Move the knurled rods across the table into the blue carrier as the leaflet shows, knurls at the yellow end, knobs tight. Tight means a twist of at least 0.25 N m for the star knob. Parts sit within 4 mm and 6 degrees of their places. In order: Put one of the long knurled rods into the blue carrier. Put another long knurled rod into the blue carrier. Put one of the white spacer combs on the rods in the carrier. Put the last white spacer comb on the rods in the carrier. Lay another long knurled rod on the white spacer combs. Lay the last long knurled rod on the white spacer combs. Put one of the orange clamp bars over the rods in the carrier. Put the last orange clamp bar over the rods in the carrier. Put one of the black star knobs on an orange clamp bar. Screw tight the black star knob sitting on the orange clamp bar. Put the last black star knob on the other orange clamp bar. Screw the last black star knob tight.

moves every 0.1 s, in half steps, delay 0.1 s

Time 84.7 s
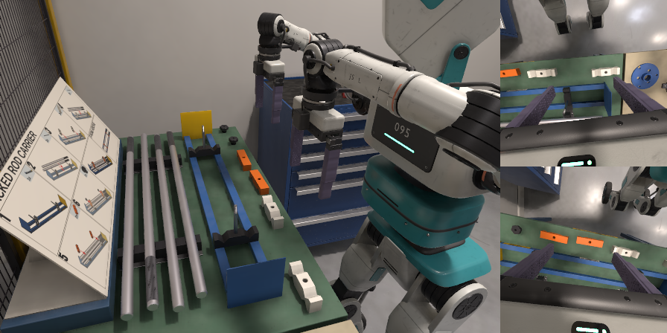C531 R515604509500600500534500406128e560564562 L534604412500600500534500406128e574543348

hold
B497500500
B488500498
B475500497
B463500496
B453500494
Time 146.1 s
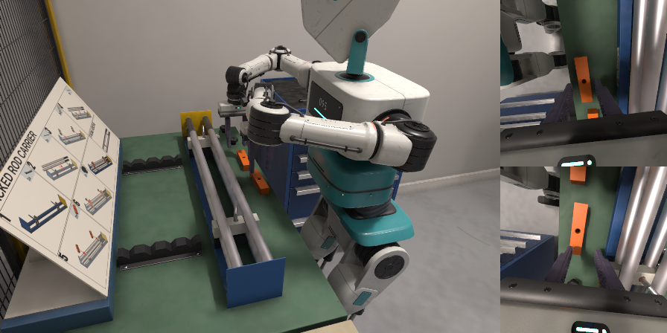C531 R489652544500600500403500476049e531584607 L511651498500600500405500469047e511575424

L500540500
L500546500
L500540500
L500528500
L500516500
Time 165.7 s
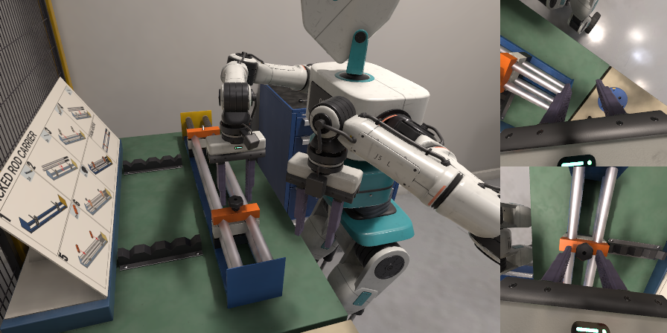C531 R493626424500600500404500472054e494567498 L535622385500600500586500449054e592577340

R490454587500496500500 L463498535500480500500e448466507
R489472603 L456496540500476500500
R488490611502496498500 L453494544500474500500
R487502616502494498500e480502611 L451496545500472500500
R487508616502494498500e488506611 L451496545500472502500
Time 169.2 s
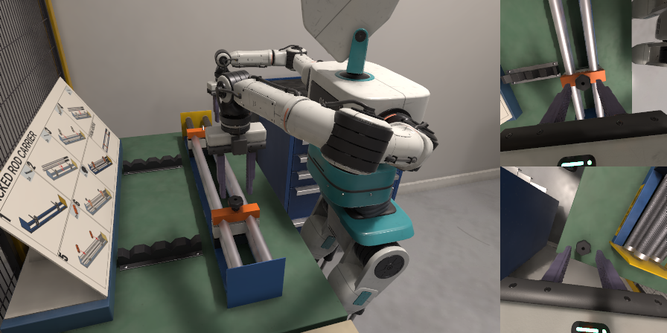C531 R473651604500600500414500449054e548585611 L493622423500600500597500526054e540555364

R500516500 L500512500500498500500
R500532500 L500524500
R500544500500502500500 L500530500500498500500
R500546500 L500528500
R500536500 L500524500
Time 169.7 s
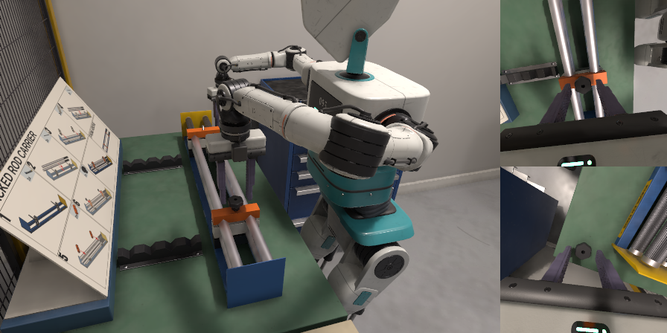C531 R473660604500600500413500450054e548585611 L493628423500600500596500527054e539557363

R500524500 L500518500
R500512500 L500510500
hold
hold
R500500500500500500460 L500500500500500500460
R500500500500500500460 L500500500500500500460
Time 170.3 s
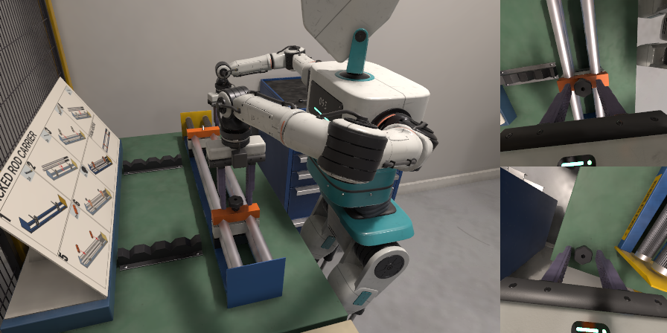C531 R473663604500600500413500450054e547585611 L493630423500600500596500527054e539558363

R500500500500500500460 L500500500500500500460
R500500500500500500460 L500500500500500500460
R500500500500500500490 L502500502500500500490
R500500500500500500490 L502500502500500500490
R500500500500500500490 L502500502500500500490
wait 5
R500476500
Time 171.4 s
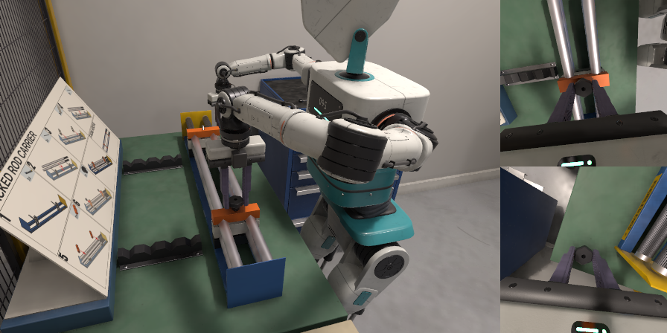C531 R473663604500600500413500450038e547585611 L493630423500600500596500527037e539558363

R500448498500498500500
R499420492500494500500
R497402484500490500500
R495394472500484498500
R491396459500474498500
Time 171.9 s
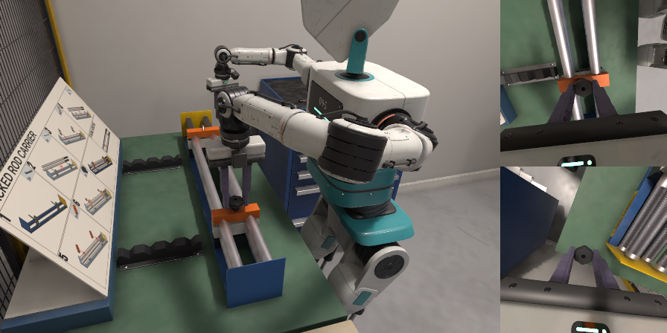C531 R472644602499600500416499445038e548584611 L493630423500600500596500527037e539558363

R486406441500464498500
R484416428500456500500
R479434412502446500500
R477452402500440498500
R475468397500436498500
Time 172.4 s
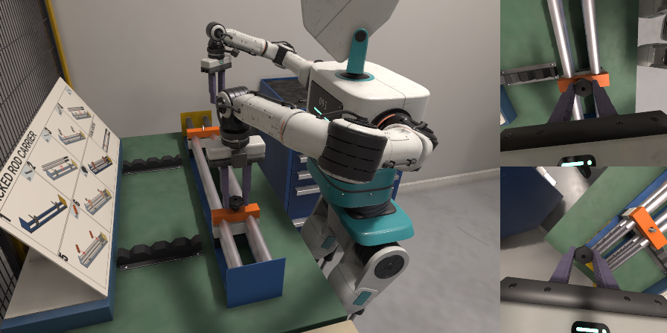C531 R467620579500600500451500413038e531581607 L493630423500600500596500527037e539558363

R474478395500434500500e438480468
R476490393500434500500
R476498394498436500500
R477516402498440500500
R479530414498448500500
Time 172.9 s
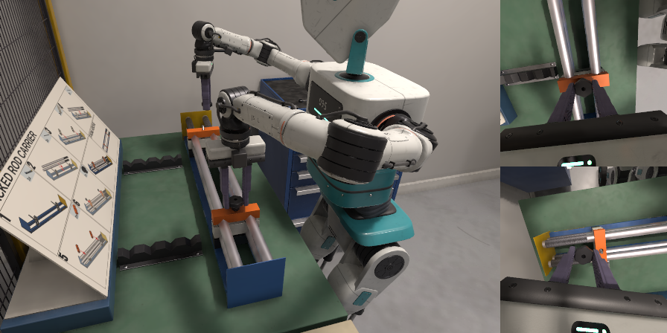C531 R460619551500600501511501401038e514577596 L493630423500600500596500527037e539559363

R486538443498466500500
R494540475498484500500
R499524492498494502500
R500508500
R500500502500500500500
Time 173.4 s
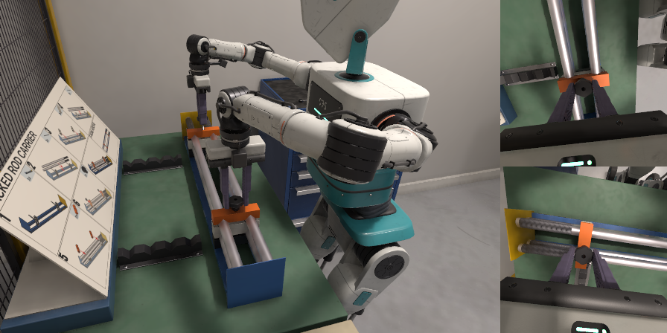C531 R458626543499600500528500404038e510578593 L493630423500600500596500527037e539559363

hold
hold
R500504500
R500508500
R502510502500502500500
